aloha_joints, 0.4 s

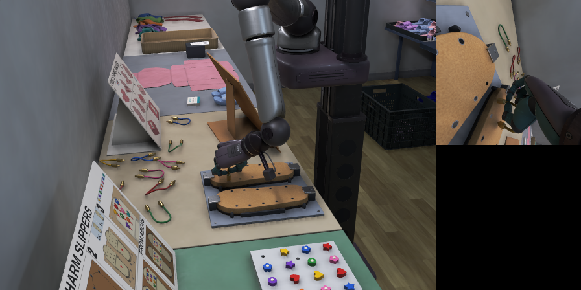R joints -52 72 17 94 102 -71 -67, 343 270 55, 0 -64 -77, 100 0 0, 0, tips 17 36 106, 21 54 108, 7 44 68, -10 41 60, -21 40 55. Torso joints 825. Base. Camera 495 1451 689, -10 -90 -42, -99 13 -4
[-0.914, 1.255, 0.302, 1.645, 1.788, -1.239, -1.169, 0.00, 0.017, 0.036, 0.106, 0.021, 0.054, 0.108, 0.007, 0.044, 0.068, -0.010, 0.041, 0.060, -0.021, 0.040, 0.055, 0.825, 0.000, 0.000, 0.000]

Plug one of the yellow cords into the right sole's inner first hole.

[-0.921, 1.277, 0.301, 1.632, 1.786, -1.236, -1.163, 0.00, 0.019, 0.046, 0.101, 0.021, 0.044, 0.103, 0.007, 0.044, 0.067, -0.010, 0.041, 0.060, -0.021, 0.040, 0.054, 0.824, 0.000, 0.000, 0.000]
